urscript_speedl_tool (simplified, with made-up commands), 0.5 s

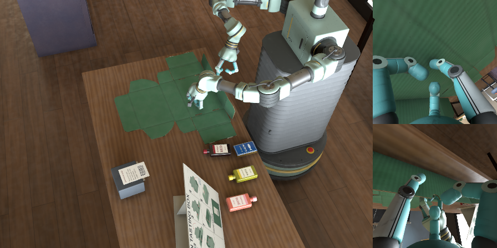R 190 1508 1465, -26 88 -39, 40 -27 -88, 28, tips 0 -28 156, 16 10 108, -16 9 108. L 40 1568 1355, -29 90 33, -96 -28 -7, 11, tips 0 -2 145, 17 -10 108, -16 -10 108. Base. Camera 1586, 1 80 61, 100 -1 0

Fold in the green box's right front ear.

right: speedl(in_tool([0.004, 0.000, -0.002, 0.01, 0.00, 0.00]), a=5)
right: rq_move(237)
right: set_thumb([0.000, 0.031, -0.013])
right: set_index([0.000, 0.000, 0.000])
right: set_middle([0.000, 0.000, 0.000])
left: speedl(in_tool([0.000, -0.001, -0.001, 0.00, 0.00, 0.00]), a=5)
left: rq_move(233)
left: set_thumb([0.000, 0.004, 0.003])
left: set_index([0.000, 0.000, 0.000])
left: set_middle([0.000, 0.000, 0.000])
set_base([-0.001, 0.000, 0.000])
